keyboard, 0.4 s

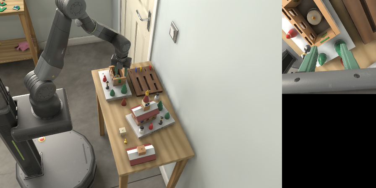R -36 1139 1094, -1 100 0, 98 1 -20, 44. Base. Camera 1273, 6 77 64, 100 -7 0

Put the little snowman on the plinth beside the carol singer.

> d96 f24 s32 q33
